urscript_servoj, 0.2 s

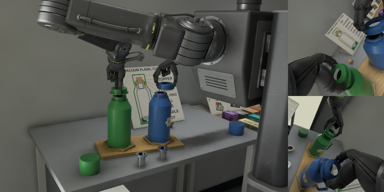R joints 97 46 -102 134 58 -59 57, 412 -53 254, 0 -1 -100, 76 65 -1, 53, tips 13 8 105, 20 74 106, 5 74 105, -8 35 47, -19 35 42. L joints 112 54 -122 127 60 -46 57, 468 135 246, 0 0 -100, -86 50 0, 53, tips 13 -8 105, 20 -73 106, 5 -74 105, -8 -35 48, -18 -35 43. Torso joints 753. Base. Camera -402 738 501, 74 -62 -26, -63 -77 3
servoj([1.6951, 0.8013, -1.7776, 2.3398, 1.0151, -1.0327, 1.0026]) # right
rq_move(87) # right
set_thumb([0.013, 0.008, 0.105]) # right
set_index([0.020, 0.074, 0.106]) # right
set_middle([0.005, 0.074, 0.105]) # right
set_ring([-0.008, 0.035, 0.047]) # right
set_little([-0.019, 0.035, 0.042]) # right
servoj([1.9592, 0.9361, -2.1238, 2.2195, 1.0528, -0.8021, 0.9883]) # left
rq_move(87) # left
set_thumb([0.013, -0.008, 0.105]) # left
set_index([0.020, -0.073, 0.106]) # left
set_middle([0.005, -0.074, 0.105]) # left
set_ring([-0.008, -0.035, 0.048]) # left
set_little([-0.018, -0.035, 0.043]) # left
set_torso([0.753])
set_base([0.000, 0.000, 0.0000])

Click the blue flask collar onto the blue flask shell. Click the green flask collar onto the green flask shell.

servoj([1.6668, 0.7230, -1.7768, 2.2956, 0.9940, -1.0064, 0.9894]) # right
rq_move(135) # right
set_thumb([0.013, 0.028, 0.103]) # right
set_index([0.019, 0.063, 0.106]) # right
set_middle([0.005, 0.064, 0.104]) # right
set_little([-0.018, 0.036, 0.042]) # right
servoj([1.9547, 0.9346, -2.1230, 2.2216, 1.0487, -0.8023, 0.9926]) # left
rq_move(133) # left
set_thumb([0.014, -0.026, 0.102]) # left
set_index([0.020, -0.065, 0.106]) # left
set_middle([0.005, -0.062, 0.104]) # left
set_base([0.000, 0.000, -0.0001])
